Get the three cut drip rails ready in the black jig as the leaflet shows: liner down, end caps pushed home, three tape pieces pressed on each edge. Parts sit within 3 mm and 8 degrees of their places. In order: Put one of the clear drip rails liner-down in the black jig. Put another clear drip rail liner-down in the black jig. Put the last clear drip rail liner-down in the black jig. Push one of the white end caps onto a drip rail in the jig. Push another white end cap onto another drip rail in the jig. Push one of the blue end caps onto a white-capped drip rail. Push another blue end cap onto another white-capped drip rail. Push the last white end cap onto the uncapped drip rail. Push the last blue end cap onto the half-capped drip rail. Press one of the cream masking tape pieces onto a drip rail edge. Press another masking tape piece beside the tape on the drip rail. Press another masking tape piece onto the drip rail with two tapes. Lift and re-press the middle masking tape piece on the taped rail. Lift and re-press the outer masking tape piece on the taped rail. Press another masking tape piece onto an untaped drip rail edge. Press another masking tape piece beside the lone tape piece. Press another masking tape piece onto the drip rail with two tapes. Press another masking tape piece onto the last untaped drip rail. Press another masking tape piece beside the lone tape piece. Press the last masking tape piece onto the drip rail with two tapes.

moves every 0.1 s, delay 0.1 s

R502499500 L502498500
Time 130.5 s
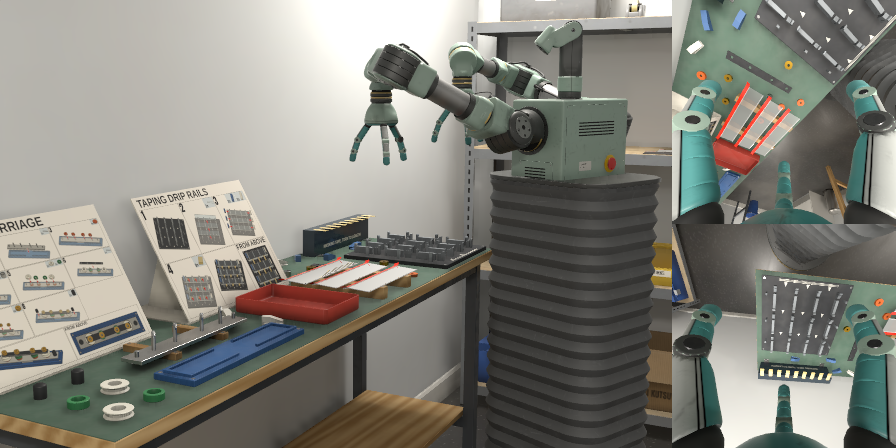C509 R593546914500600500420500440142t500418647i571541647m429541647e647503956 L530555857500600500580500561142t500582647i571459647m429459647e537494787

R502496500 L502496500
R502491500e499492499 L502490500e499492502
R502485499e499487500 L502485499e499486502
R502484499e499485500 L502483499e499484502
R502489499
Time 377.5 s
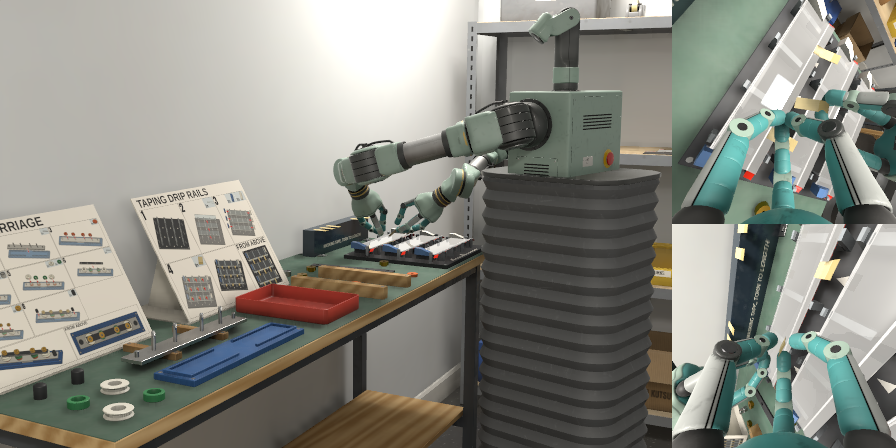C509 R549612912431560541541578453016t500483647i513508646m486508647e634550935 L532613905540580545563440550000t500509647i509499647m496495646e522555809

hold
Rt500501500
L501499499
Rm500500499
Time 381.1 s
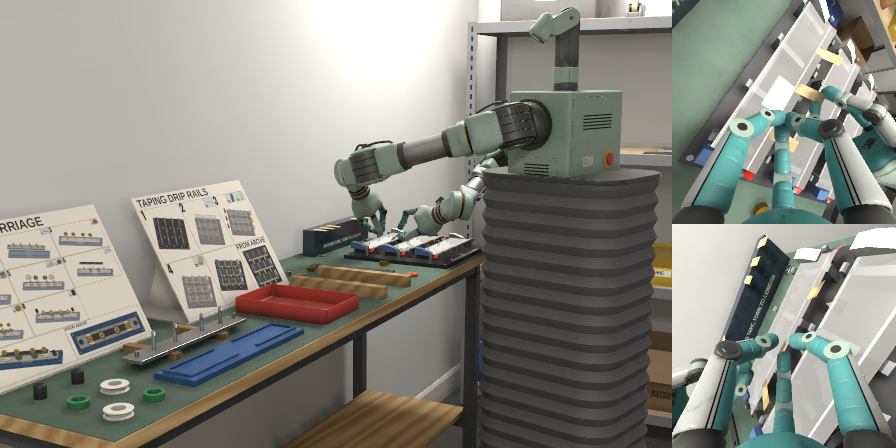C509 R551616915438544565537589474015t500484647i513508646m486508646e628563926 L533614906538580547562441552000t500509647i509499647m496495646e522555809

R503502499496500492500 L522506530502490503500
R503503499 L521506528502492503500
R503504498 L517507521501494502500
R503503499 L514507514
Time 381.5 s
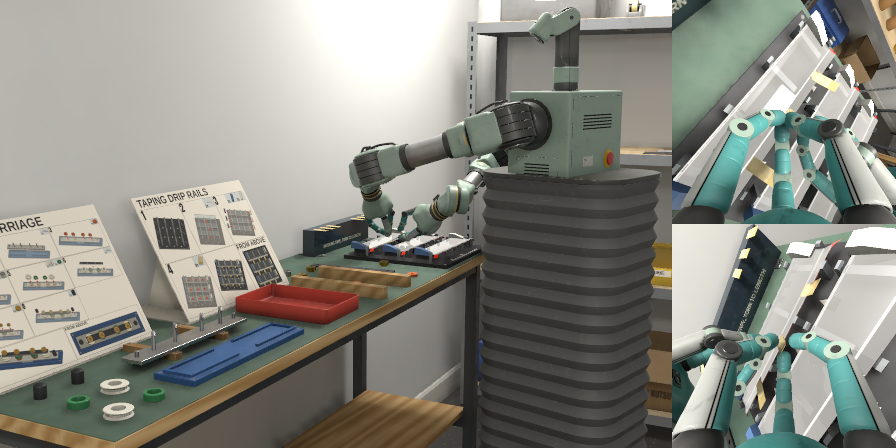C509 R552618914442552563544585470015t500484647i513508646m486508646e627559927 L539616916530580552558442557000t500509647i509499647m496495646e525557815

L509507507
R502500499 L506507502
L504506500
L504504499
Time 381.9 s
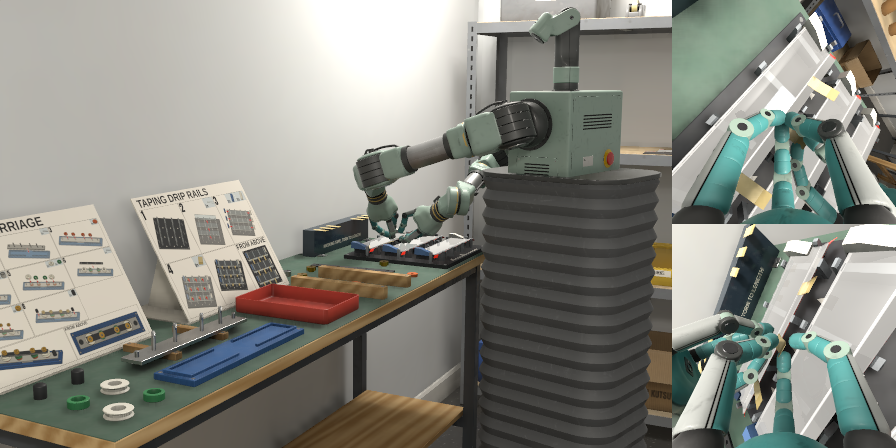C509 R552619914443552563544585470015t500484647i513508646m486508646e627560927 L542619919529580552557442558000t500509647i509499647m496495646e527559818

L503502499
Li495503497
Rm500500501
hold
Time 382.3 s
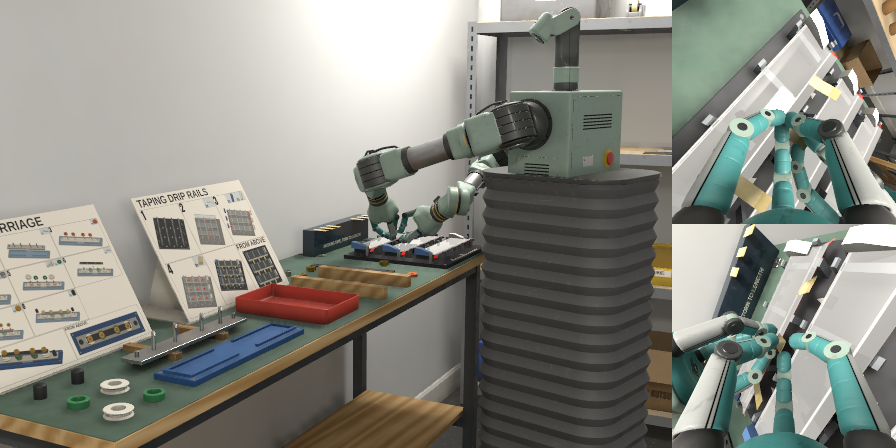C509 R552619914443552563544585470015t500484647i513508646m486508646e627560927 L542620919529580553557442558000t500509647i509499647m497495645e527560818

hold
hold
Li496503497
Rm500499500
R504498498
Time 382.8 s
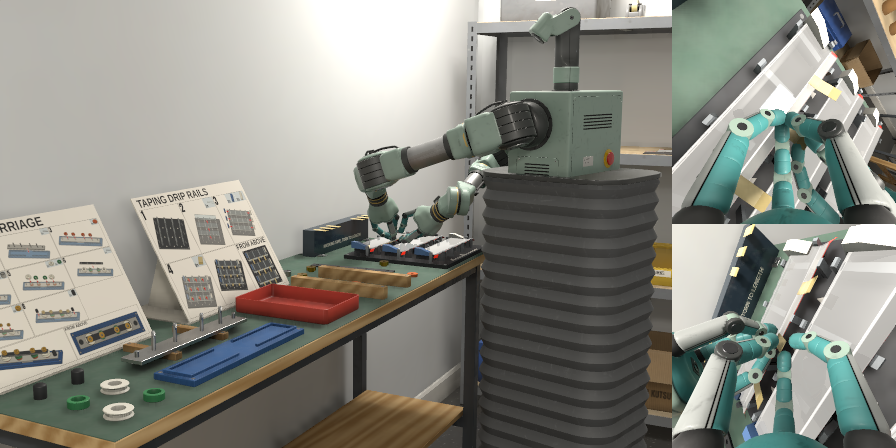C509 R552619914443552563544585470015t500484647i513508646m486508647e627560927 L542620919529580552557442558000t500509647i509499647m497495645e527560818

R508497496m500499499
R512496494
R515495492
R515493490
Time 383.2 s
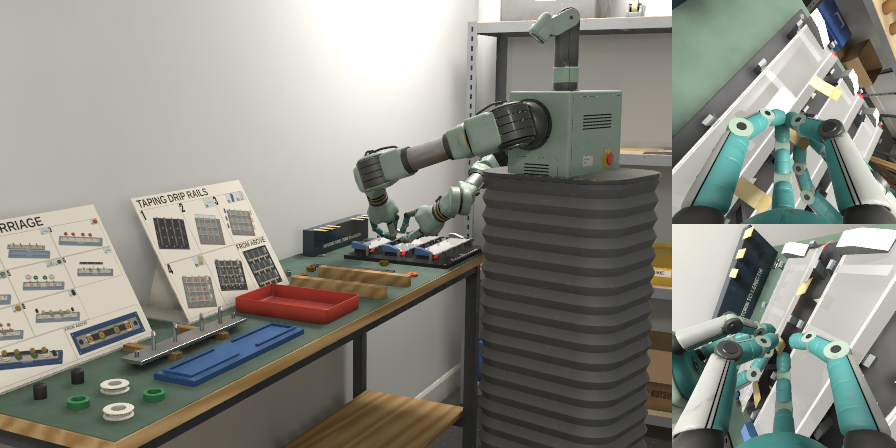C509 R554618914443552563544585470017t500484647i513508646m483509648e627561927 L542620919529580552557442558000t500509647i509499646m497496645e527560818

R515491489m505498497
R513486489m508498496
R510482493m504499498
R504486498m501501500
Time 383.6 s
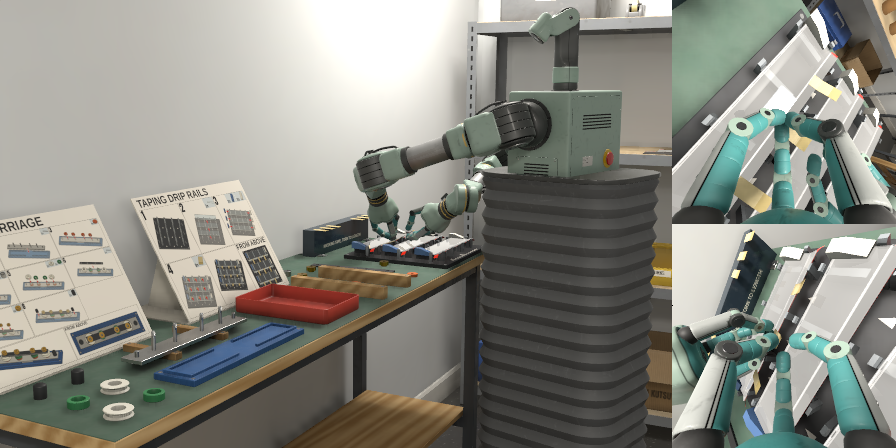C509 R558616911442552563544585470015t500484647i513508646m486507646e629562928 L542620918529580552557442558000t500509647i509499646m497495645e527560818

R501492500 Li496503498
Rm499501501
Lm502501499
hold
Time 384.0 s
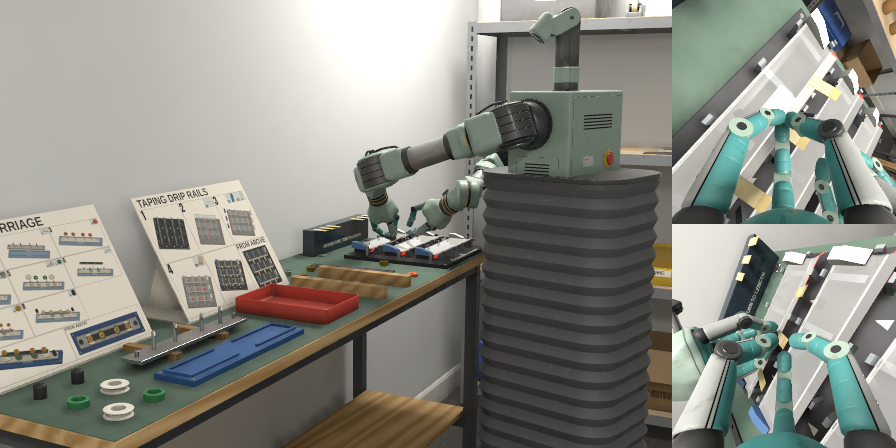C509 R558613911443552563544585470015t500484647i513508646m487508647e630561929 L542620919529580552557442558000t500509647i509499647m497496645e527560818

hold
L502501499
L503503499
L503504498
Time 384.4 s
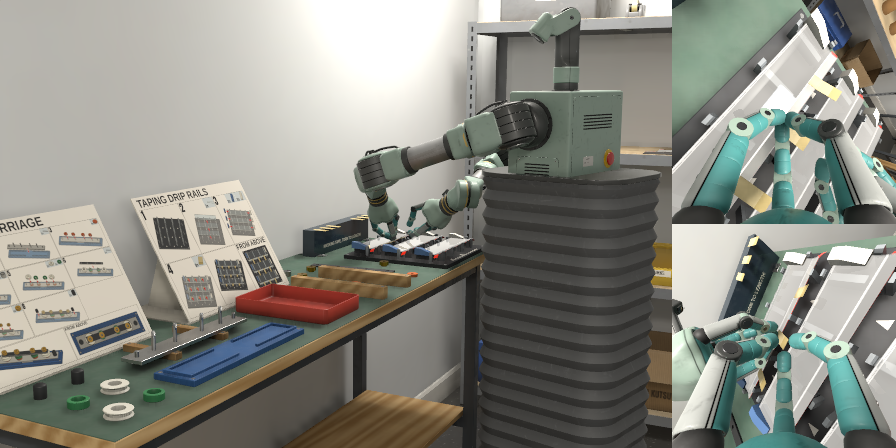C509 R558613911443552563544585470015t500484647i513508646m486508647e630561929 L542620919529580552557442558000t500509647i509499647m497496645e527560818

L503505498
L503505499m501500500
L503505499m500499500
hold
hold
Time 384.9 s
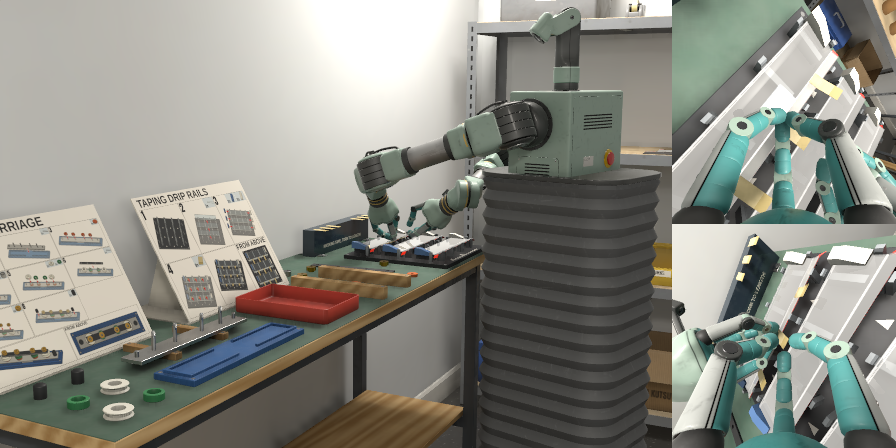C509 R558613911443552563544585470015t500484647i513508646m486508647e630561929 L542621918529580553557442557000t500509647i510501647m499497643e527560818

R503495505499498500500 L503495500t500497498
R506492513497495500500 L502485501
R513489528494489500500 L502473509m499499501
R518489540491483500500 L500464519
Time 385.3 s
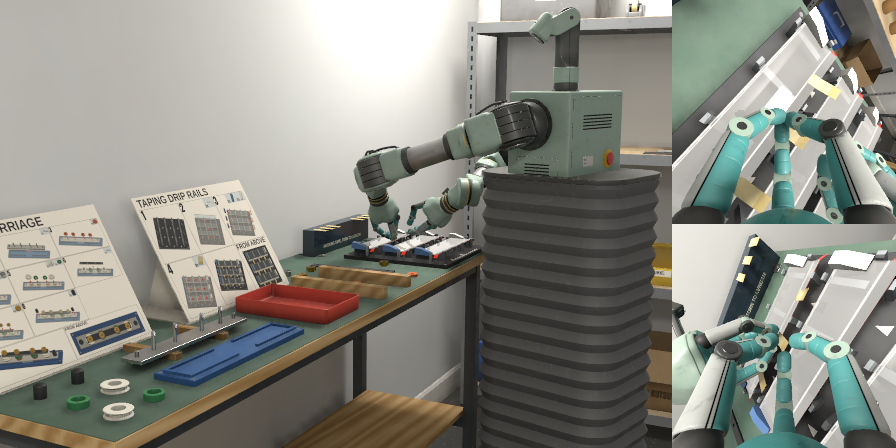C509 R559612913441553561545584470015t500484647i513508646m486508647e631559930 L542619918529580552557442558000t500509646i510500647m497495644e527560818

R520492545490481500500 L501467533
R519498542491482500500e558458535 L501477543
R513506530494486500500e540477520 L502491542
R506513518496491500500e521491509 L503501535
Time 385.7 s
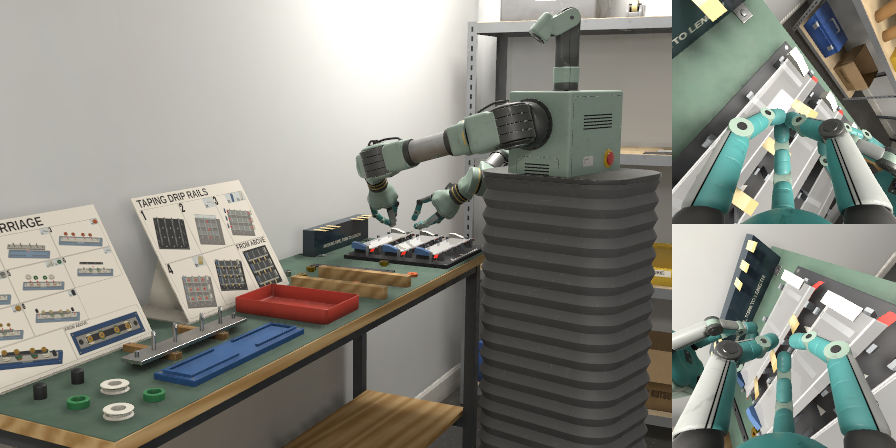C509 R564611926431558543551581471015t500484647i513508646m486508647e648545943 L542610929529580552557442558000t500509646i510500647m497495645e529554826

R501515507e507502502 L504510524m501501500
R499512501e500506499 L505514516
R499507499 L505514509
R500503498 L504511506
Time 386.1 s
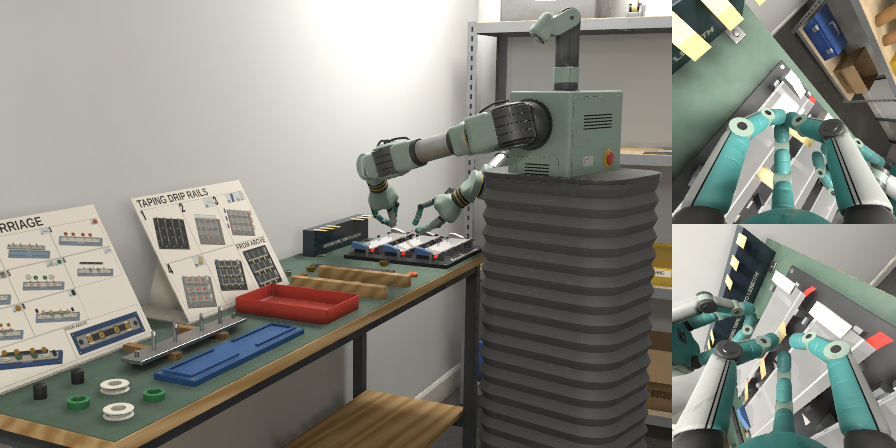C509 R565615930429559538552581472015t500484647i513508646m486508647e653544946 L543614938529580552557442558000t500509646i510500647m497495645e537555837

Li496503498
Lm502501500
Lm502501500
L501499498m502501499
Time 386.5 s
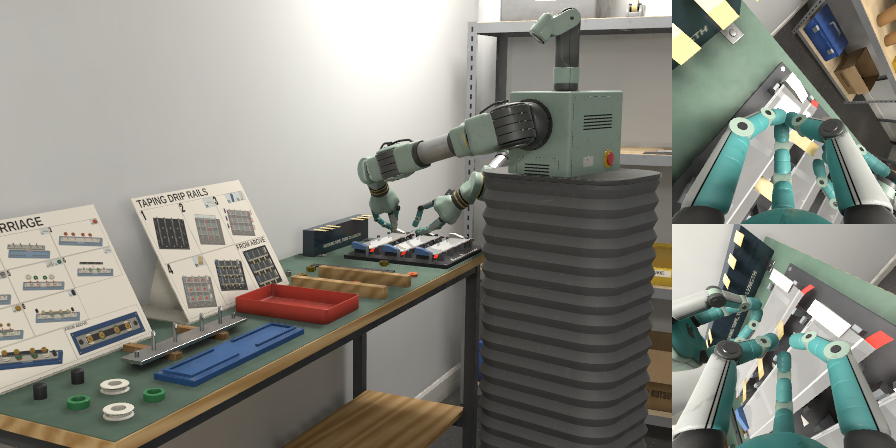C509 R565616930429559537552581472015t500484647i513508646m486508647e653545945 L544616939529580552557442558000t500509646i510500647m497495646e540556839

hold
hold
Lm502501499
hold
R499498498 L501498496
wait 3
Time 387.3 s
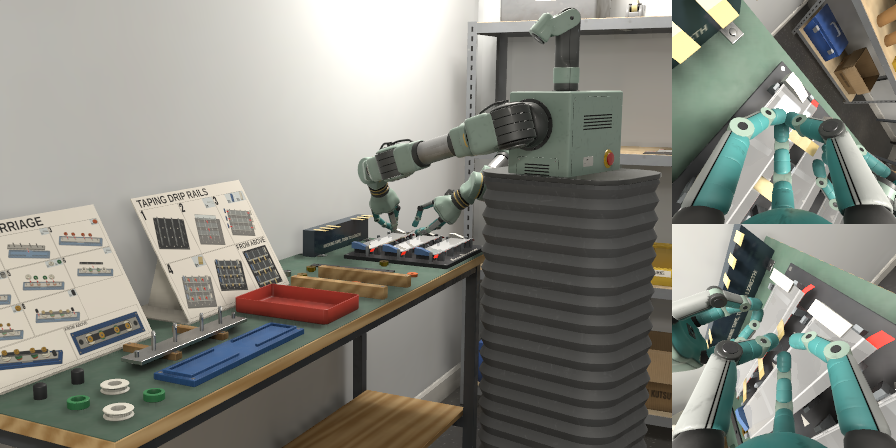C509 R565616929429559537552581472015t500484647i513508646m486508647e653545945 L544616939529580552557442558000t500509646i510500647m497495645e540556839

L501498498
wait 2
R498500499500501500500 L502501499
R495502500500501499500 L502504500
R492504502 L503507500
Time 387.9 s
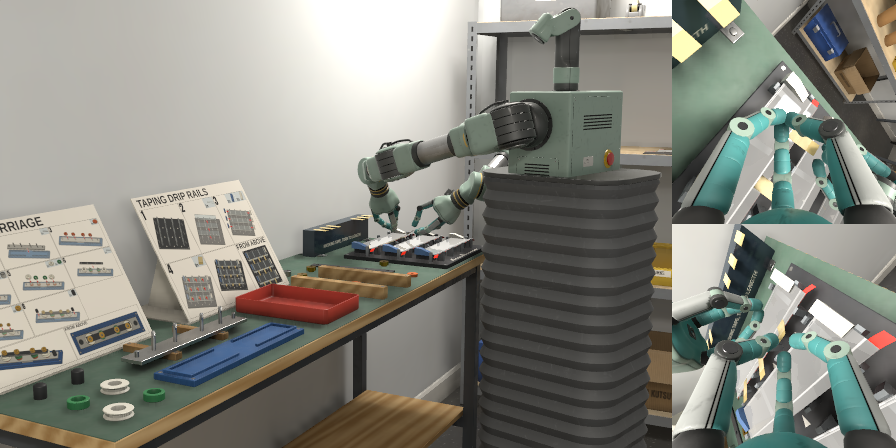C509 R564616929429559538552581472015t500484647i513508646m486508647e653545945 L544616939529580552557442558000t500509646i510500647m497495645e540556839

R491505503500501499500 L502508500
R492505504 L502508499
R494505502 L502507499
R496502501 L501506498
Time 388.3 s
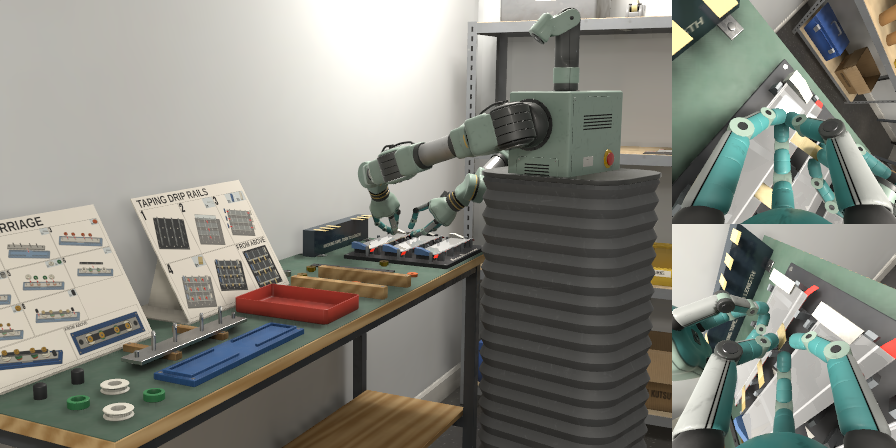C509 R561618931430560538553580471015t500484647i513508646m486508647e650545944 L545620940529580552557442558000t500509646i510500647m497495645e541558840

L501504498
L501503497m502501499
hold
hold
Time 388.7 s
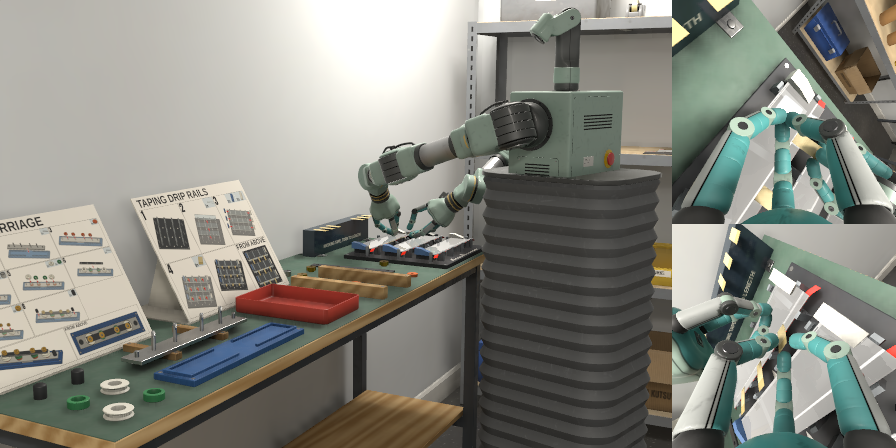C509 R561619931430560538553580471015t500484647i513508646m486508647e649546944 L545621940529580553557442557000t500510646i510501647m498497644e542559841

Rt500505500i497498500m504497500
Ri496498500m505497500
Rt500505500
Rt500505500i496498500m505497500
Rt500505500i496498500m505497500
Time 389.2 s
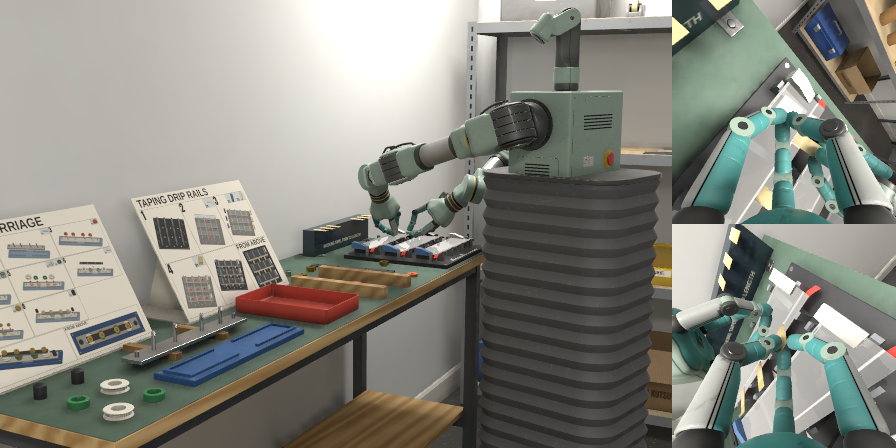C509 R560619931430560538553580471007t500489647i511506646m490506647e649546944 L545621940529580553557442558000t500510646i510501647m498497644e542559841

Rt500506499i496498500m505497499
Rt500500499i496497500m503498499
Rt500503498i499498499m503498498 Lm501499500
Rt500507497i494496496m508495495
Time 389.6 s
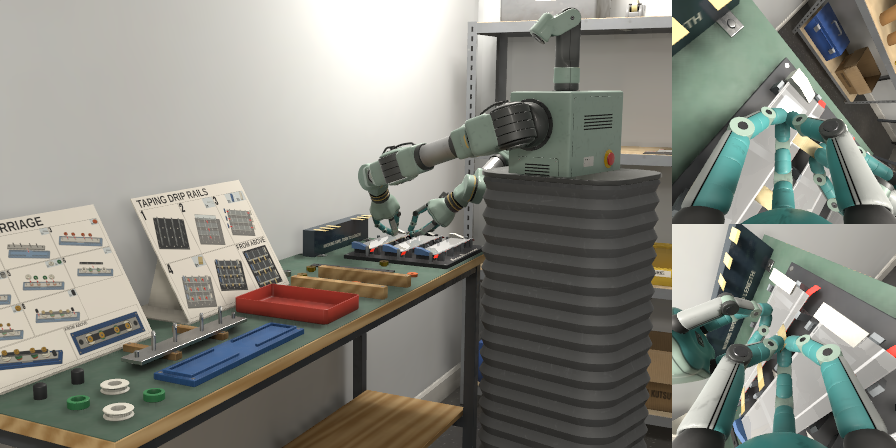C509 R561619931430560538553580471001t500491648i507505647m493505648e649546944 L545621940529580553557442557000t500510646i510501647m498497644e542559841

Rt500512495i490493493m513492492
Rt500513493i487492491m516491490
R500498499
R500496500
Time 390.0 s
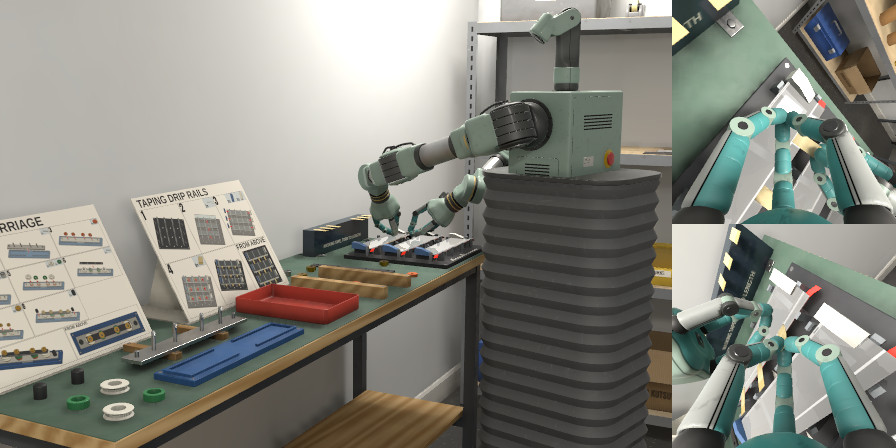C509 R560619931430560538552580471000t500492647i506504646m494504647e649546944 L545621940529580553557442557000t500510646i510501647m498497644e542559841

R500494500 Lt500496498
R499492500
R499490500
R499490499 L501501498
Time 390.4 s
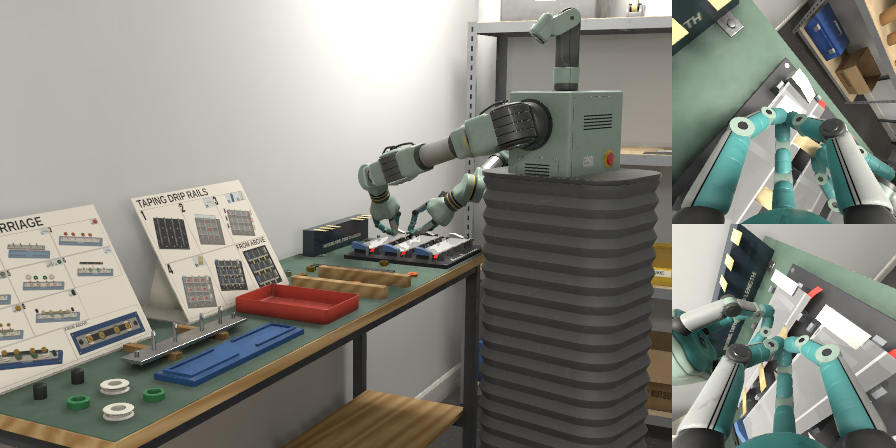C509 R560618931430560538553580471000t500493647i506504646m495504647e649545944 L545621940529580553557442557000t500510646i510501647m498497644e542559841

R498492500 L501497498
R498495500500501501500 L501492497
L500485495
L499480492t500496499
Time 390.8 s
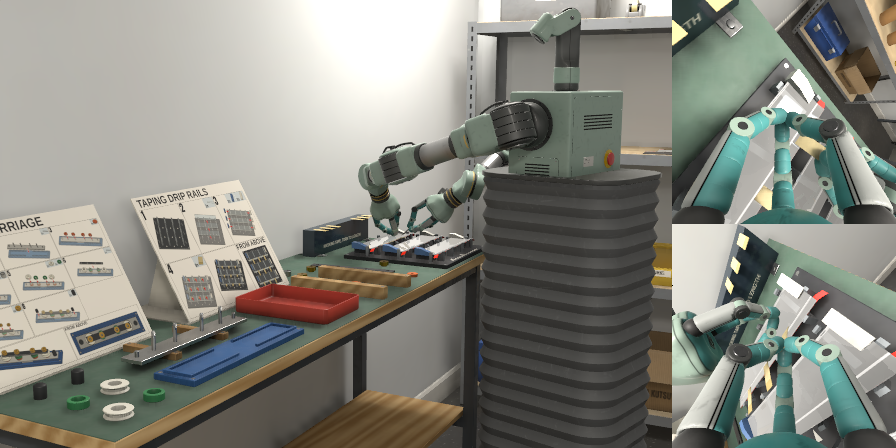C509 R560616932430560538552580471000t500493647i506504646m495504647e649543944 L545620940529580552557442558000t500510646i510501647m498496645e542559841

R500498498501500501500 L498481483
L497485472
L496490464
L495492461
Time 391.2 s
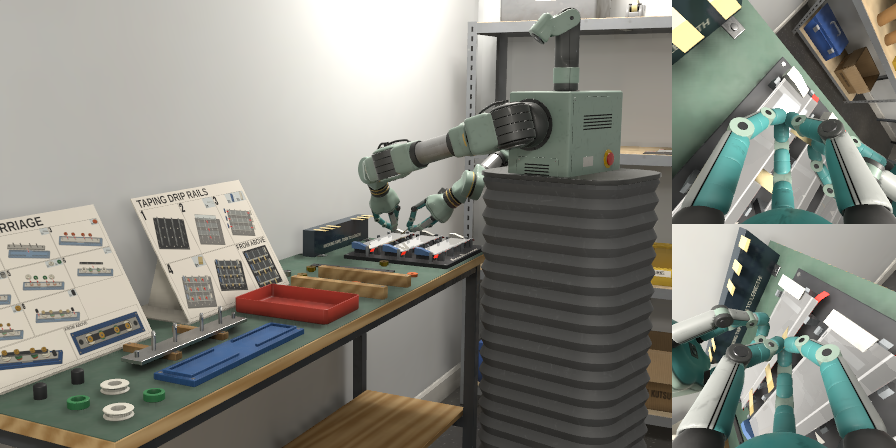C509 R559615932429559539551581471000t500493647i506504646m495504647e649544944 L544615936528580552557442558000t500509647i510500647m498495645e536556835

L496494465
L497496470
L499497481
Lm502501499
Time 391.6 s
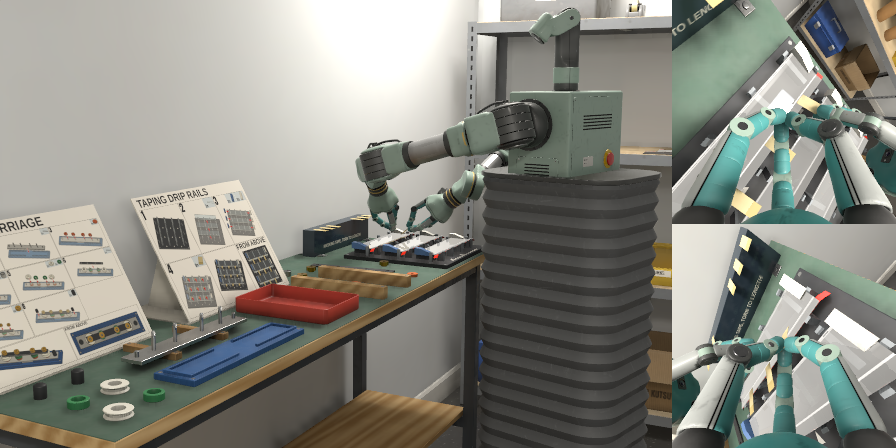C509 R559615932429559539551581471000t500493647i506504646m495504647e649544944 L542613925528580553557442558000t500509647i510500647m498495645e528556824

hold
L501499498
hold
hold
hold
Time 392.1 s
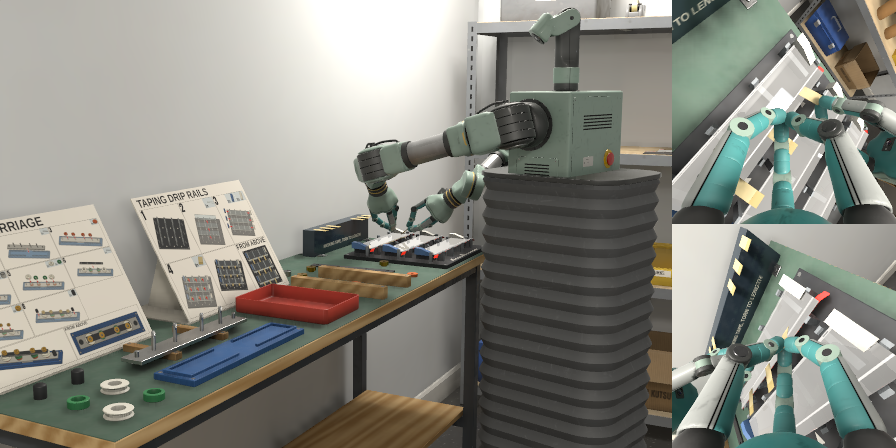C509 R559615932429559539551581471000t500493647i506504646m495504647e649544944 L542613922529580552557442558000t500509647i510500647m498495645e527556821

R503502498500499500500 L506500507
R504506498499499500500 L512502516
R506509498499498500500 L519505527
R505509498 L521507531
R505507498 L521508529
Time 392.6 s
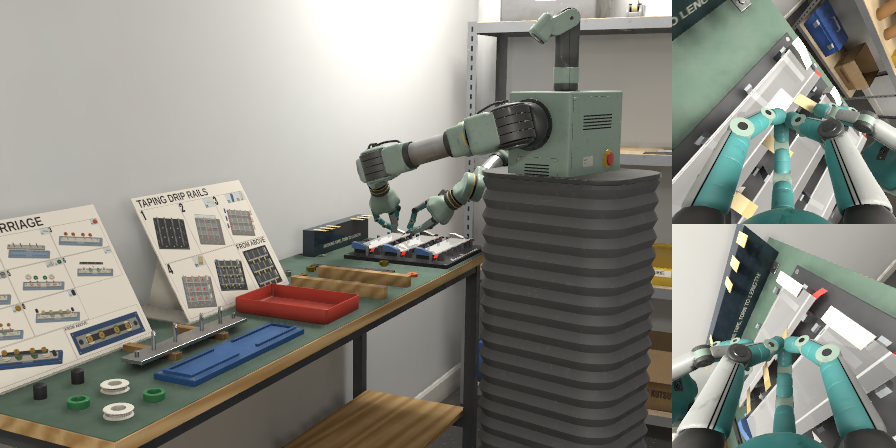C509 R560617931429559538552581471000t500493647i506504646m495504647e650545944 L544614927529580552557442558000t500509647i510500647m498495645e530556826

R504505497 L518508523
L513508514
L508507507
L505506501500500500500
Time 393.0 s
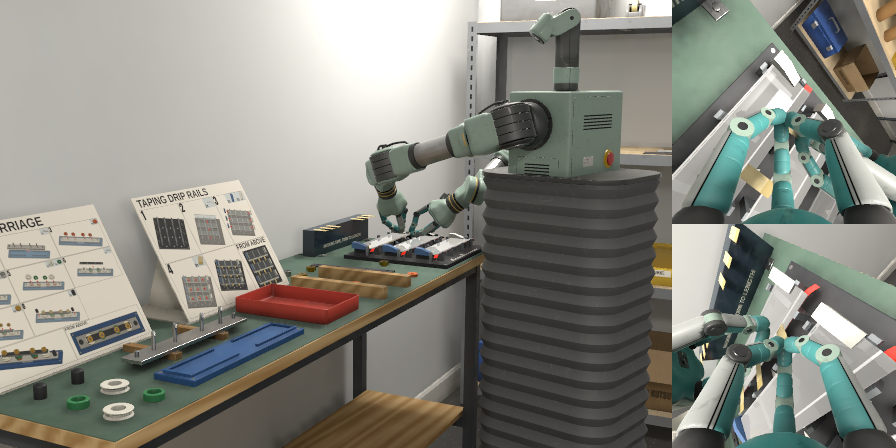C509 R561620931428559537552581471000t500493647i506504646m495504647e651547944 L550617935529580552557442558000t500509647i510500647m498495645e536558834

L503504499
R500499499 L503502498
hold
hold
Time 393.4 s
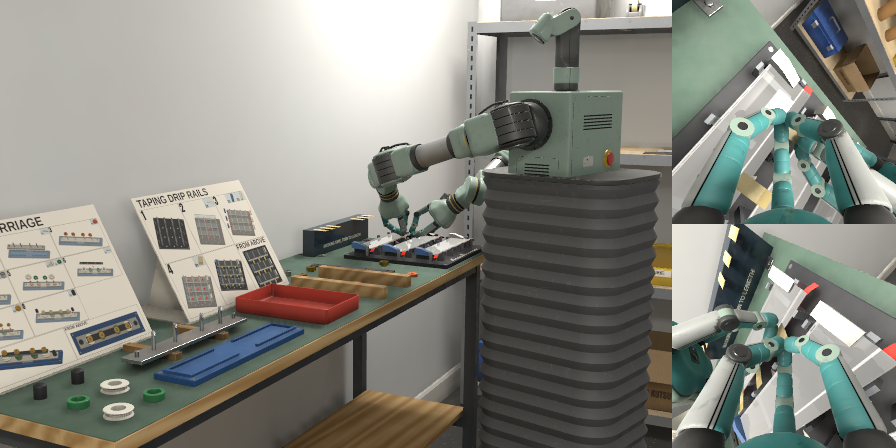C509 R561620931428559537552581471000t500493647i506504646m495504647e651547944 L551620936529580552557442558000t500509647i510500647m498495645e538559836

L501499498
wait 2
L501500498
hold
L501500498
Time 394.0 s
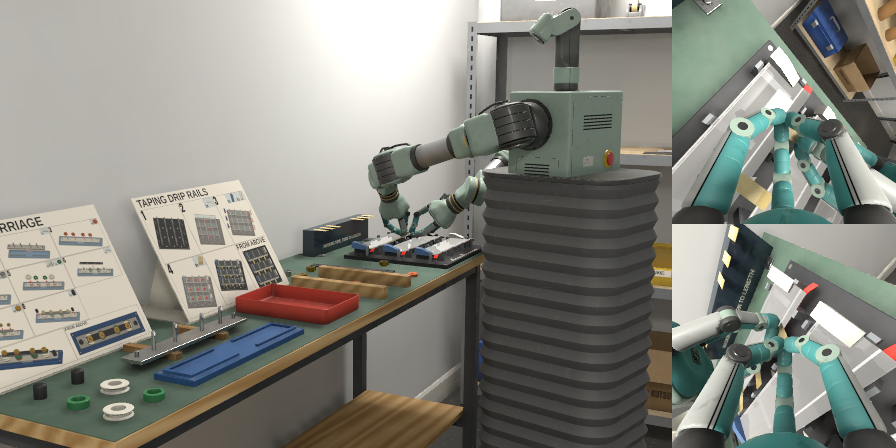C509 R561620931428559537552581471000t500493647i506504646m495504647e651547944 L552620936529580552557442558000t500509647i510500647m498495645e538559835

L501500498
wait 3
Rt500506497i494496496m507495496
Rt500499500i499500500m501500500
Rt500498500i501501500m499501500
Rt500497500i502501500m497501500
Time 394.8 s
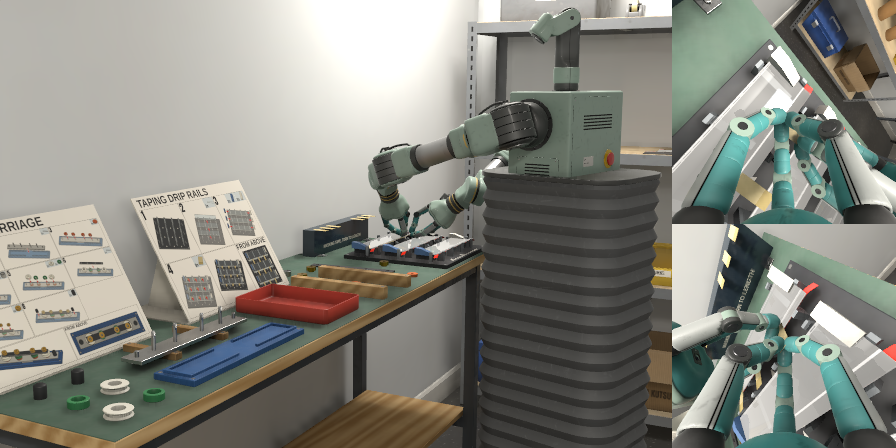C509 R561620931428559537552581471000t500492647i507505646m494505647e651547944 L552620936529580552557442558000t500509647i510501647m498495645e538559835

Rt500497499i503502499m496502499
Rt500495500i504502500m494503500
Rt500496500m493503500
Rm493503501
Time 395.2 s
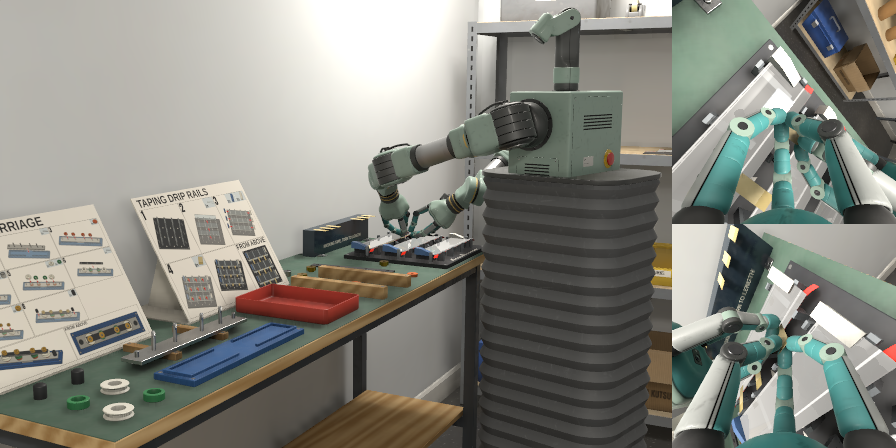C509 R561620931428559537552581471006t500488646i509507646m492506646e651547944 L552620936529580552557442558000t500509647i510501647m498495645e538559835

Ri502500500m493502501
Rm493501501
R501498497t500498500i502501500m492501501
R502497497 Li496503497
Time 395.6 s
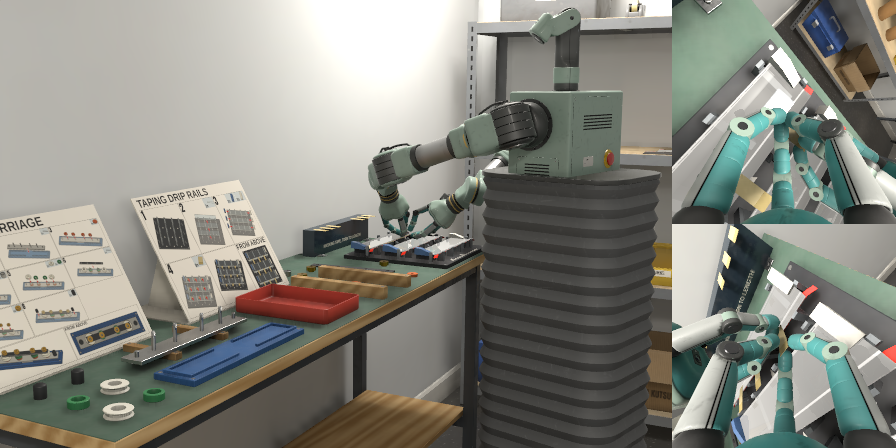C509 R561620931428559537552581471012t500486647i512507646m488508646e651547944 L552620936529580552557442558000t500509647i510501647m498495645e538559835

R505497497t500499500m500500501
R507496496i501500500m503500500
R510495494
R512494493
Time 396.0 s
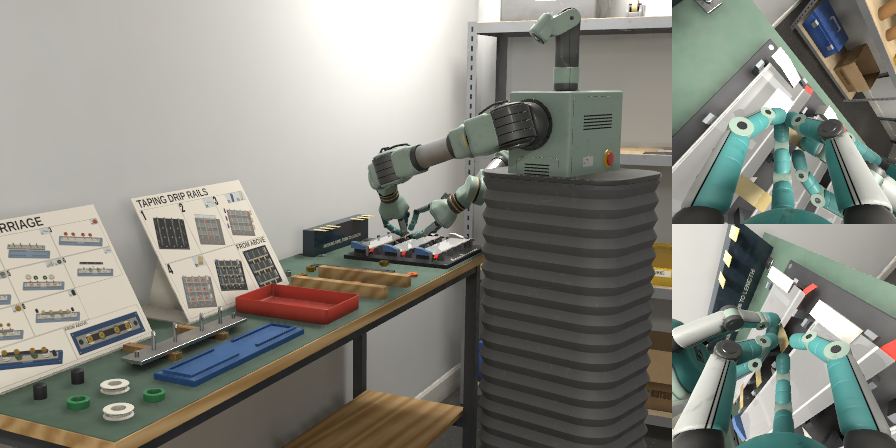C509 R562619930428559537552581472017t500484647i513508646m484508647e652547944 L552620936529580552557442558000t500509647i510501647m499495645e538559835

R512493493
R511492493
R509490494
R506488495
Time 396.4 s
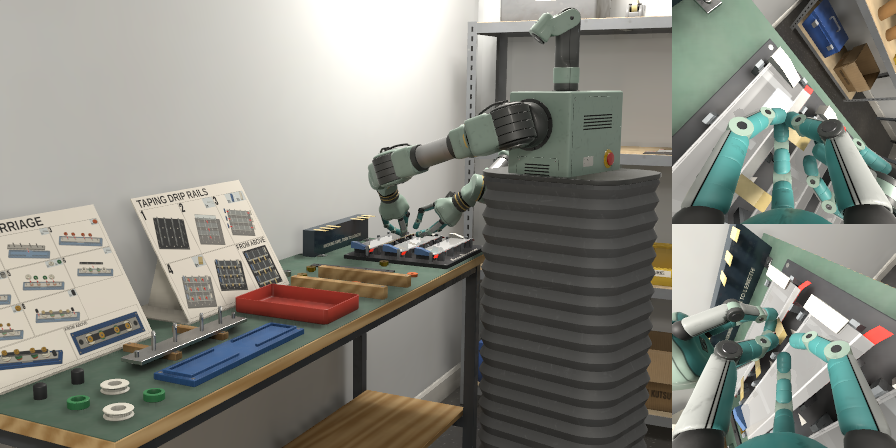C509 R566618928428559537552581471016t500484647i514508646m486508646e654547945 L552620936529580552557442558000t500509647i510501647m499495645e538559835

R504488497
hold
hold
hold
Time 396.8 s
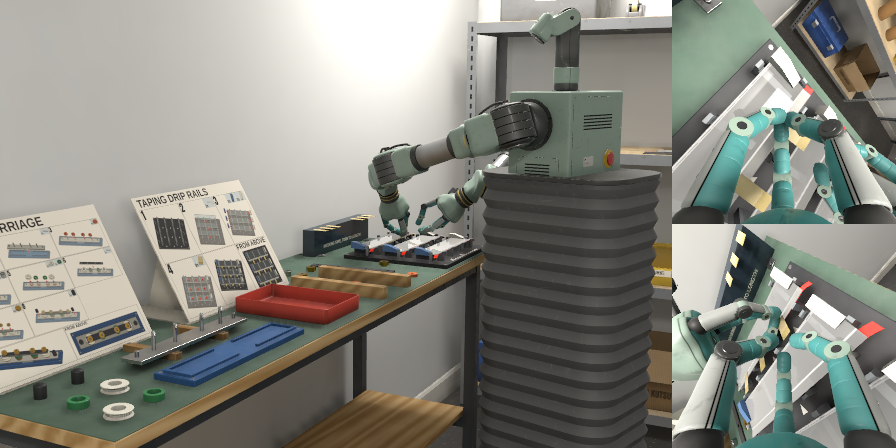C509 R567614927428559537552581471016t500484647i514508646m486508646e655545946 L552620936529580552557442558000t500509647i510501647m499495645e538559835

hold
L502501498
L502503498
L503504498
L503505498
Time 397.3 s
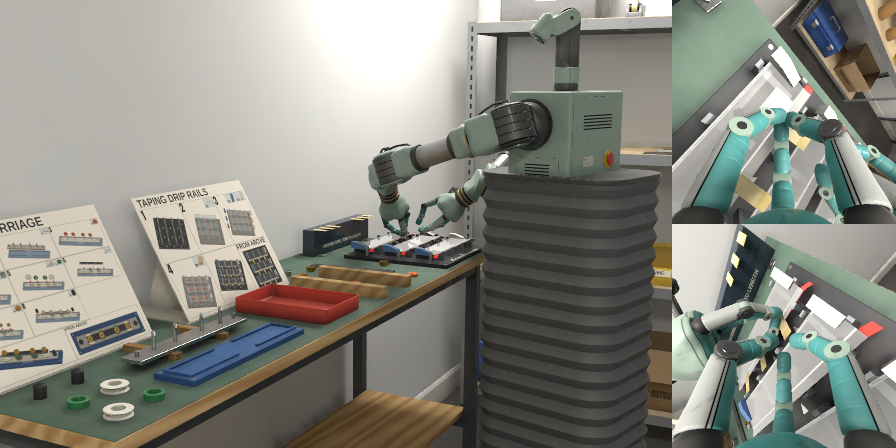C509 R567614927428559537552581471016t500484647i514508646m486508646e655545946 L552621936529580552557442558000t500509647i511501647m499496644e538560835

L503505498
hold
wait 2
L501500499
L499494499i495501498m498499502
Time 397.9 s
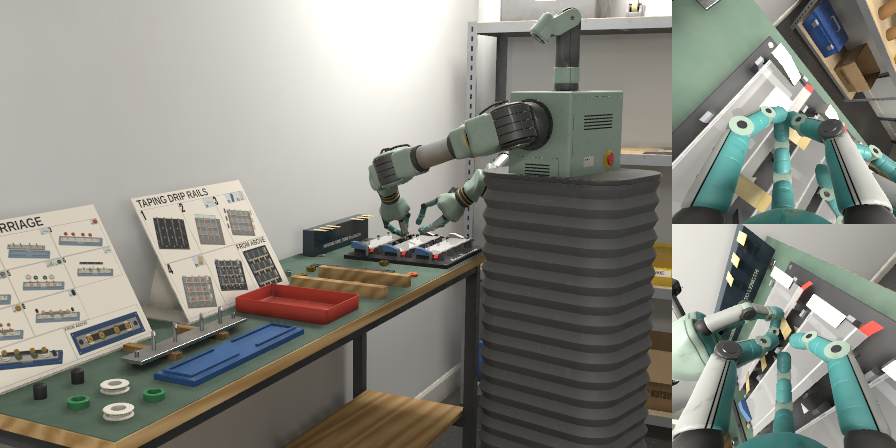C509 R567614927428559537552581472016t500484647i514508646m486508646e655545946 L552621935529580552557442558000t500509647i512502647m501497643e538560835

L494487496
L489480489
L484478471500501500500m500501500
R500497498 L483480452500502500500
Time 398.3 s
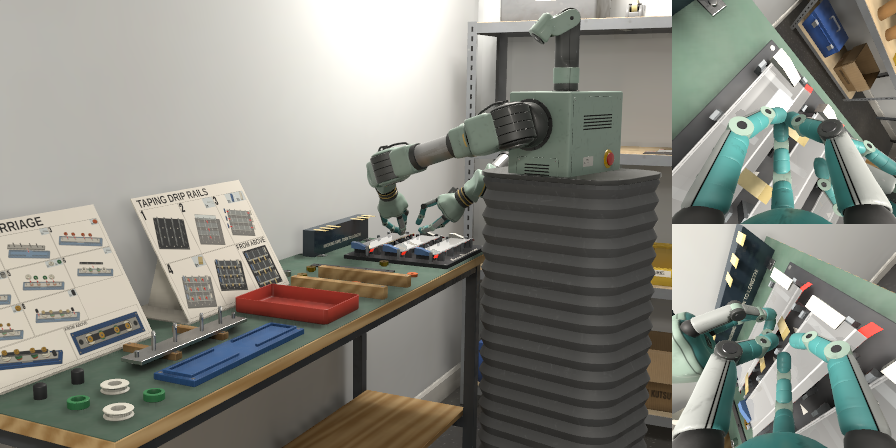C509 R567614928428559537552581471016t500484647i514508646m486508646e655545946 L550618934529580552557442558001t500509647i511501647m499495645e537558834

R497493498 L484486435500504499500
R491488498500500501500 L487491424499505498500
R476486492502500503500e478494494 L489494419499505498500
R461486485503501505500 L491495417499506498500m501501499
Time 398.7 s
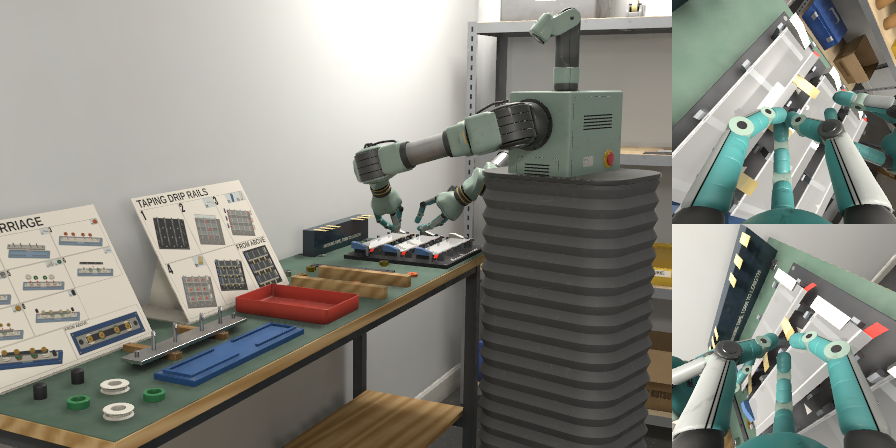C509 R566612927428559537551581471016t500484647i514508646m486508646e655544946 L545613914531580551559442556001t500509647i511501647m499495645e525556817

R445490476505501508500 L491495416499506498500
R434494469505501509500 L490495416498506498500
R429498465506501511500 L490495417498506498500
R427499463506501511500e439525455 L491496420498506498500i495503498
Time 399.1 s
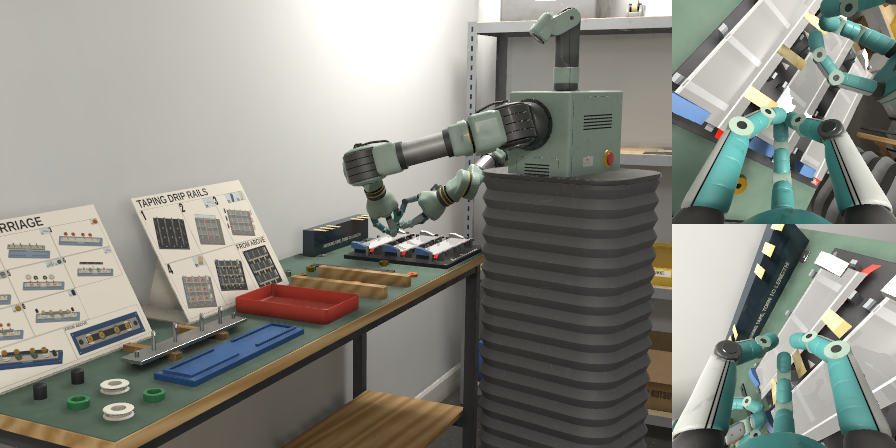C509 R548609921424551540544586475016t500484647i514508646m486508646e641546940 L541612888535580548562442553001t500509647i511501647m499495645e518554793

R428499464506501511500e441523450 L494496431499505498500
R430499467506500511500e445519448 L496496447499504498500
R437500479505500509500 L499497468
R447502492
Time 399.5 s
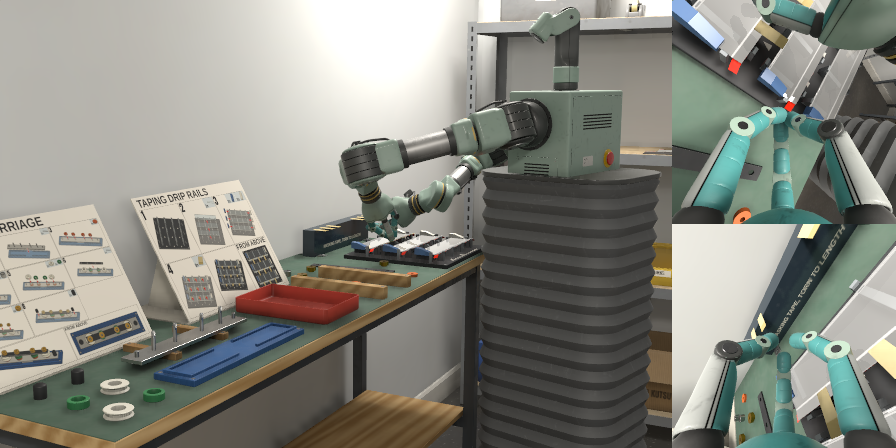C509 R524609910419539544534592481016t500484647i514508646m486508646e622554926 L538611866539580545563441550000t500509647i511501647m499495645e517551772

R461502503502500503500 L501499495
R474502507
R486501506 Lt500497498
hold
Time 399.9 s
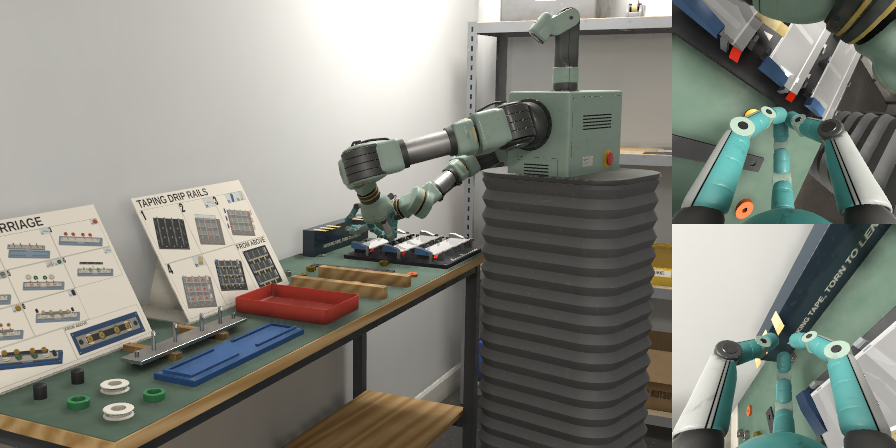C509 R510611910418535545530594483016t500484647i514508646m486508646e613556915 L538611864540580544563441550000t500509647i511502647m499495645e517551769

Li496502497
hold
hold
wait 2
R502498502 L502499501
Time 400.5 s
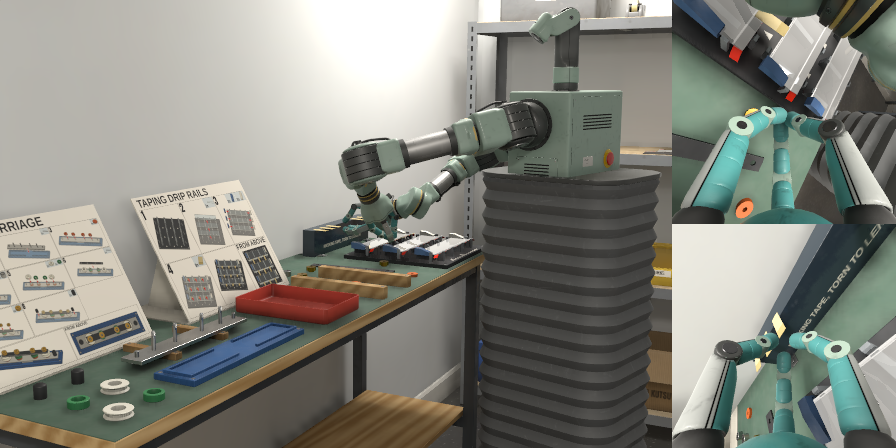C509 R509611910418535545530594483016t500484647i514508646m486508646e612556914 L538611864540580544563441550001t500509646i511501646m499495645e517551768

R503498502 L502499502
hold
hold
hold
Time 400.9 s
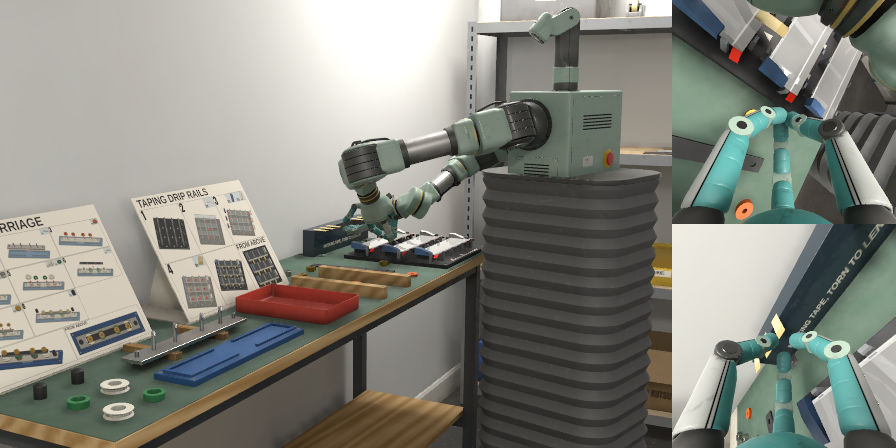C509 R510611911418535545530594483016t500484647i514508646m486508646e612556915 L538612864540580544563441550001t500509646i511501646m499495645e517551769

hold
R498500502
R494502505
R489503507
R487504508
